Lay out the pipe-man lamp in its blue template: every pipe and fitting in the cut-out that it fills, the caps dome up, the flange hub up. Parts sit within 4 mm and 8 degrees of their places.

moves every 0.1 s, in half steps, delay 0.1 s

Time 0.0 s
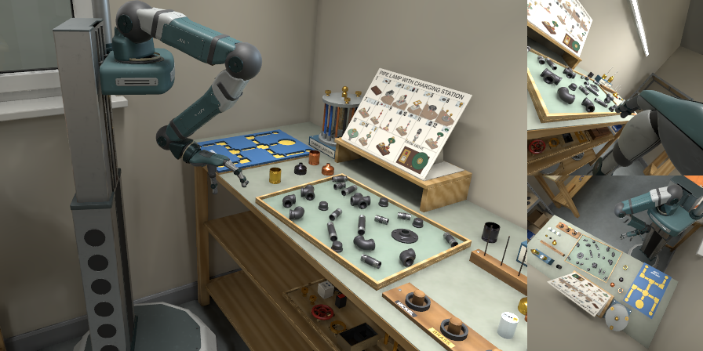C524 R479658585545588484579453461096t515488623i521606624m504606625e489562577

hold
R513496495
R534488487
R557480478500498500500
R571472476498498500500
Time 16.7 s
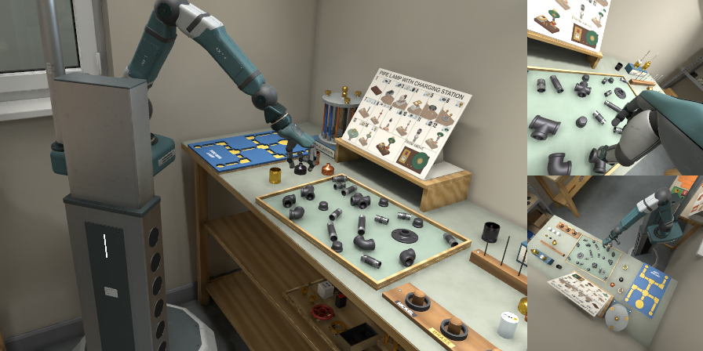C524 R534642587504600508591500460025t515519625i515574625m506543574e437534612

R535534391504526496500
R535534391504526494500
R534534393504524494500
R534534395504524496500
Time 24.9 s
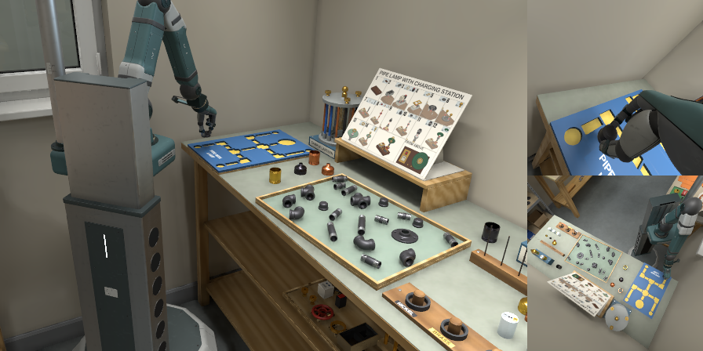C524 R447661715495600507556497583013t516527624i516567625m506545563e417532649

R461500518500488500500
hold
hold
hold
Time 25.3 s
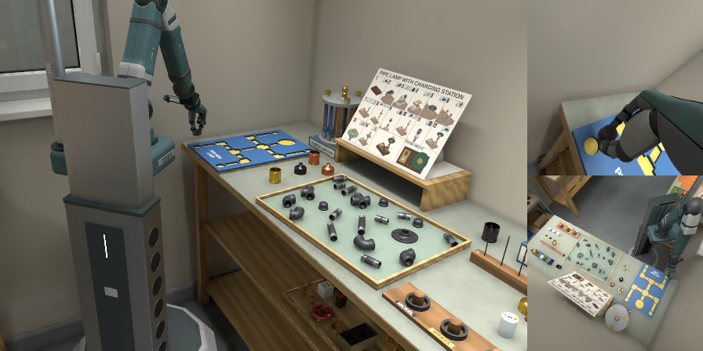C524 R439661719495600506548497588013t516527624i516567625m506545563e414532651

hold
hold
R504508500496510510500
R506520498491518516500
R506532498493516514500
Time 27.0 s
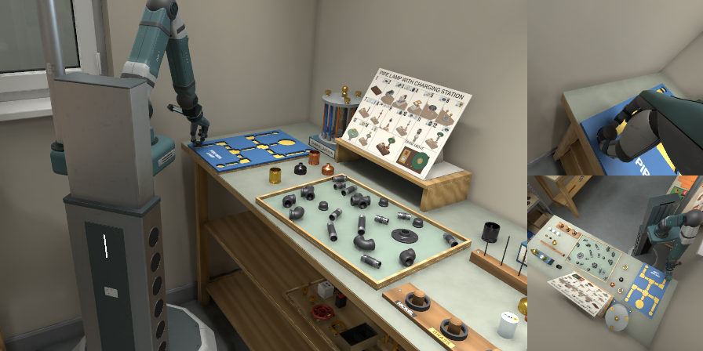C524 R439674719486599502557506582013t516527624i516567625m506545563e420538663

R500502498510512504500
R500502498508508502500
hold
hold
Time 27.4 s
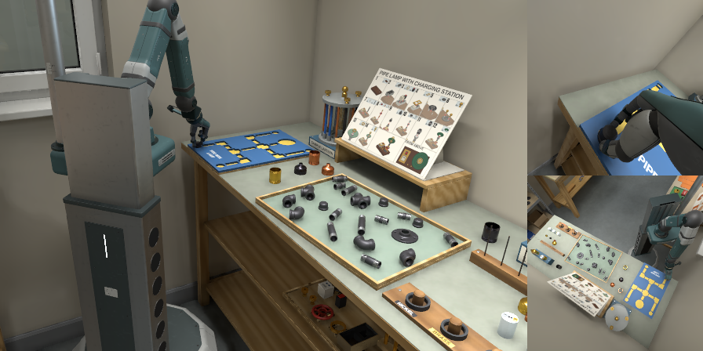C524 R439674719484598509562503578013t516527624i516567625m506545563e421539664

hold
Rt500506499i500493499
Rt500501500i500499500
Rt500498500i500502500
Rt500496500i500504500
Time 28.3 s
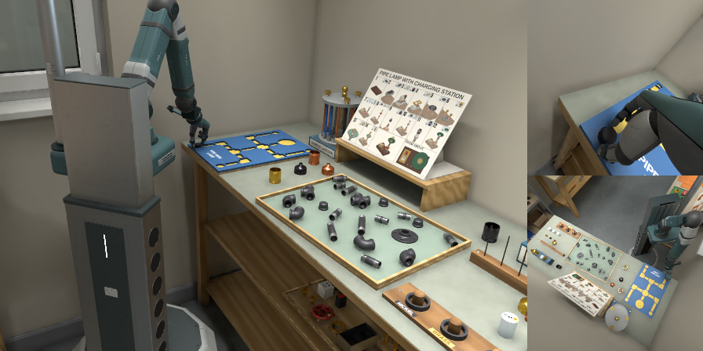C524 R439674719484598509562503578024t515520625i515574626m506543567e421539664

Rm500500506
hold
R500498500m500500503
hold
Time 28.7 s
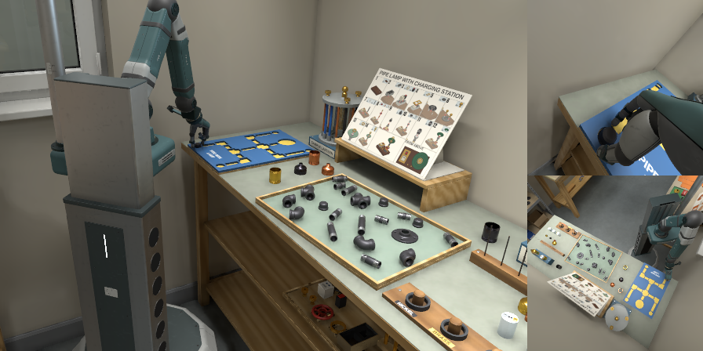C524 R439674719484598509562503578024t515519625i515574626m506543573e421539664

R500486500
R500462500
R506436496500506504500
R516420493498512508500
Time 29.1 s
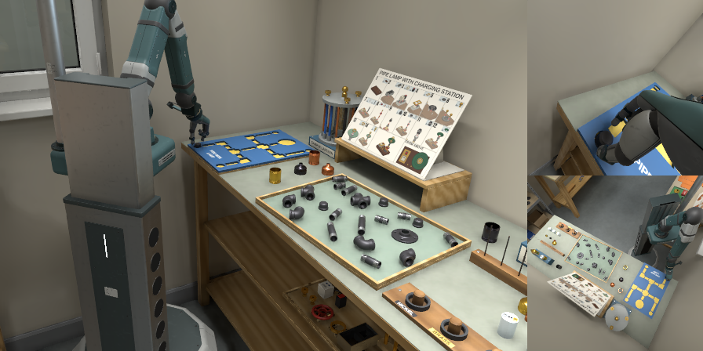C524 R439669719484598509562503578024t515519625i515574626m506543574e419537660

R537420485495524514500
R559430476493540522500
R573454467491552526500
R580478461491558528500
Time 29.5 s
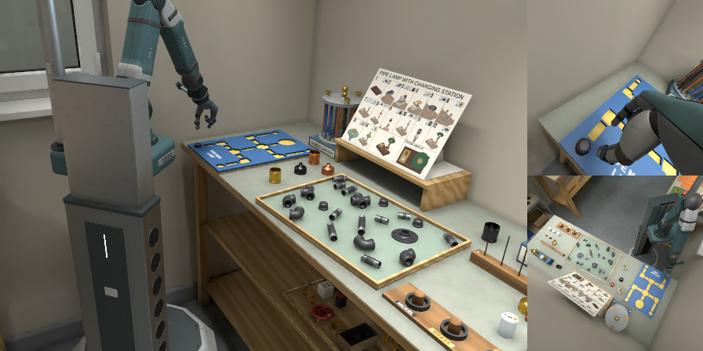C524 R447653716474596511578514562024t515519625i515574626m506543574e414530645

R580494457493560528500
R580500451493560526500
R580502447493560526500
R578504443493560526500
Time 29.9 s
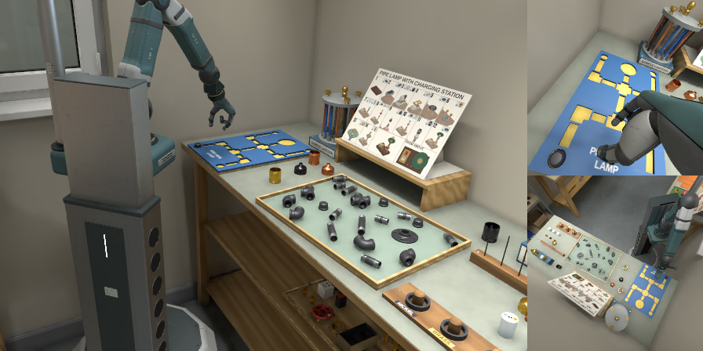C524 R462651707462590520591533523024t515519625i515574626m506543574e418529642

R576504441493560524500
R575504437493560524500
R571504435493562524500
R569504433493562522500
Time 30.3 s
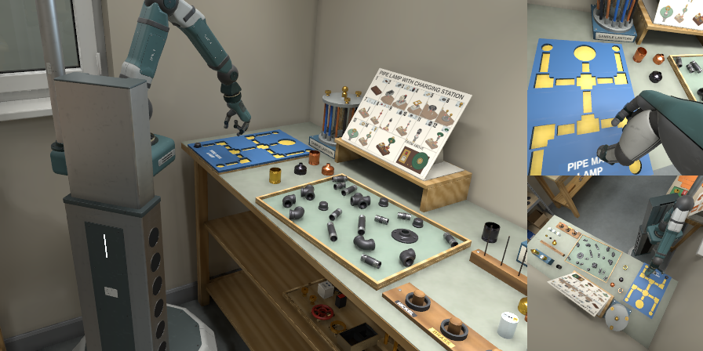C524 R477651696458585533585549481024t515519625i515574626m506543574e424531641

R567504429493562522500
R563504427491562522500
R561504426491562522500
R557504424491562520500
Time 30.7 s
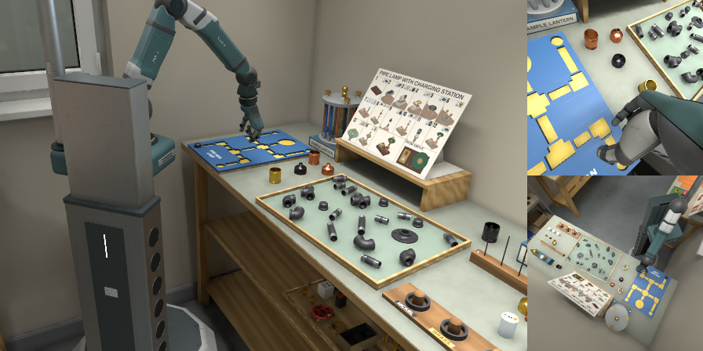C524 R491651683463581546559559444024t515519625i515574626m506543574e432533640

R555504422491562520500
R551502422491562520500
R547502422489560520500
R545502422489560520500
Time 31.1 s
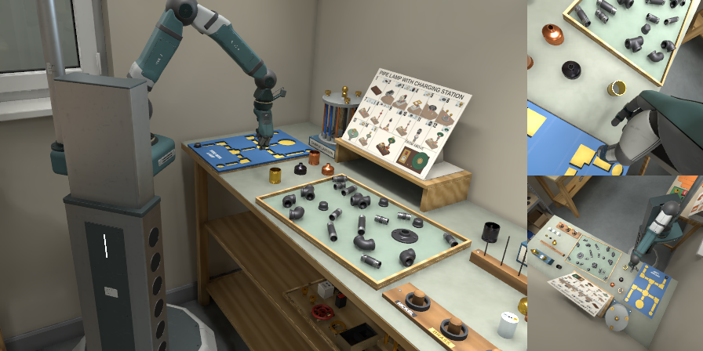C524 R503651666475580555519560422024t515519625i515574626m506543574e440536636

R543502420487562519500
R539502420487562521500
R537500417485560521500
R533500417485558521500
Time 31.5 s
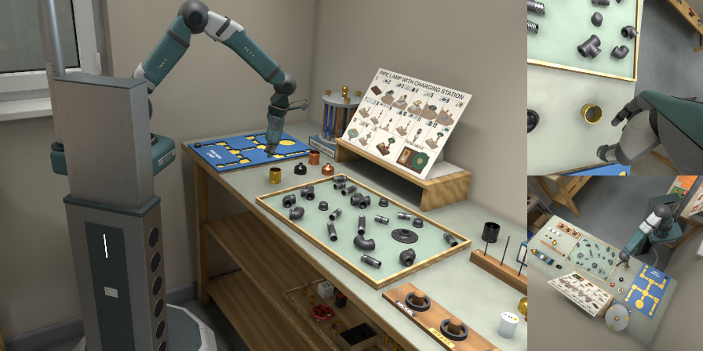C524 R512652648488582556473551419024t515519625i515574626m506543574e450541631

R532500415485558521500
R530500413483558521500
R526500411481558521500
R522500409481558523500
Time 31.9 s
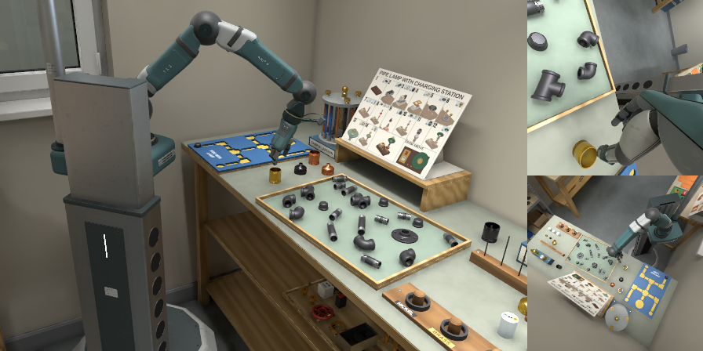C524 R520651629498587549434535434024t515519625i515574626m506543574e459548624

R520500409481556525500
R518500409481554525500
R514506414481550523500
R509518422483544521500
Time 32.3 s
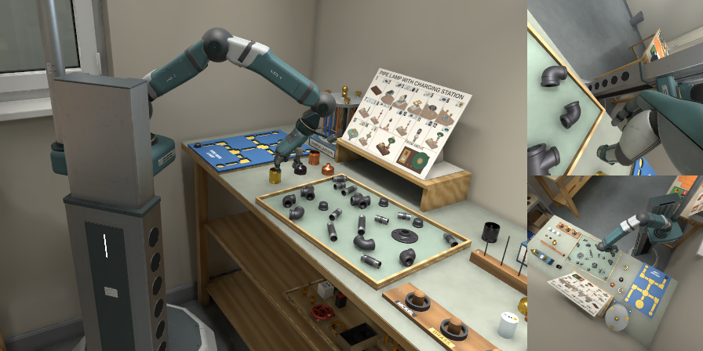C524 R524652608499593537408513464024t515519625i515574626m506543574e468558614

R504532442485534517500
R503544464492522512500
R501540484496510506500
R500520496
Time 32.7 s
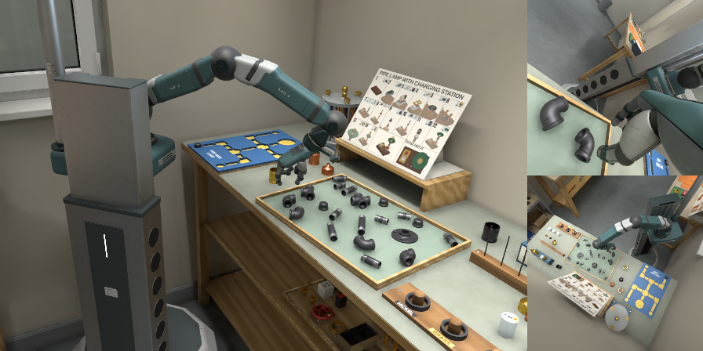C524 R525659596495596529401500484024t515519625i515574626m506543574e475570607

hold
hold
R500500502
hold
R500504500
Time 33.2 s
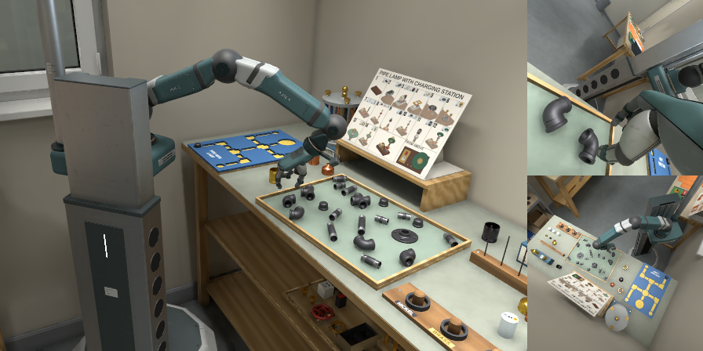C524 R525660596495596529401500484024t515519625i515574626m506543574e476571606

R500524500
R500546500
R500554500
R500550500
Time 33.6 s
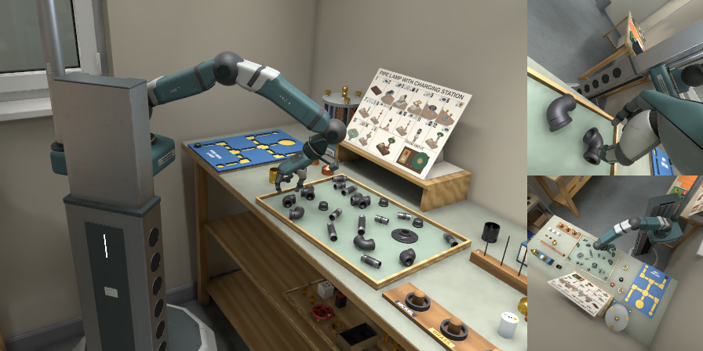C524 R525665596495596529401500484024t515519625i515574626m506543574e477574606

R498540500
R498530500
R500516500
hold
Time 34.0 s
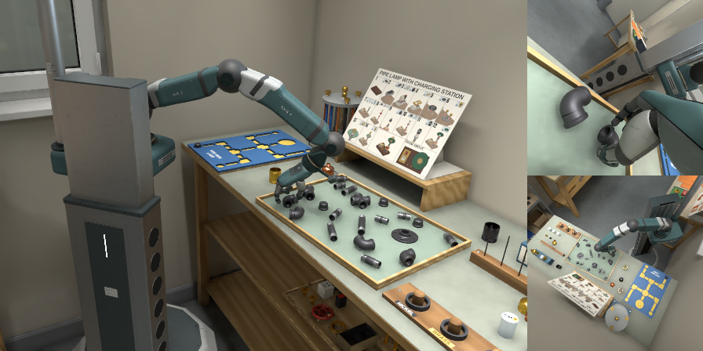C524 R524674596495596529401500484024t515519625i515574626m506543574e479579605

R500500502
hold
hold
R500500500
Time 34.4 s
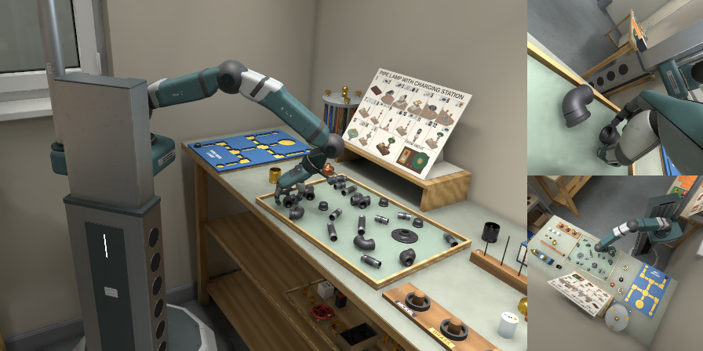C524 R525675596495596529401500484024t515519625i515574626m506543574e479579605

hold
Rt500503500i500496500
Rt500506500i500494500
Ri500493500
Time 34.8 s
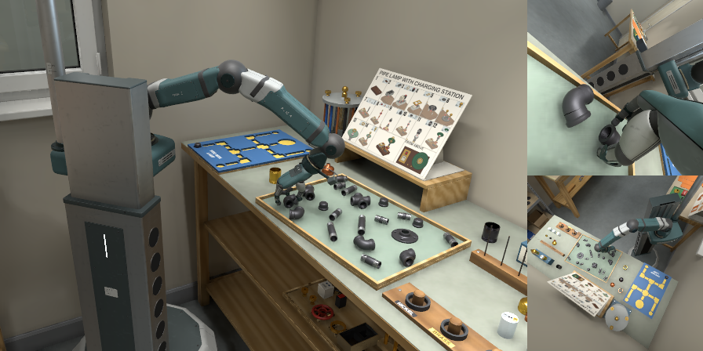C524 R525675596495596529401500484023t515520625i515574626m506543574e479579605

Rt500505500i500493500
Rt500505500i500493500
Rt500502499i500497499
Rt500509498i501491497m500500499
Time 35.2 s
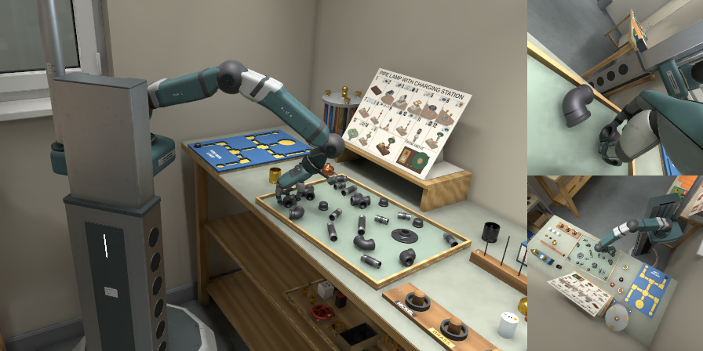C524 R525675596495596529401500484015t516525625i515567626m506543574e479579605

Rt501516496i502485495m500500497
Rt501519494i502482494
Rm500500497
Rt501519494i503481494m500500497
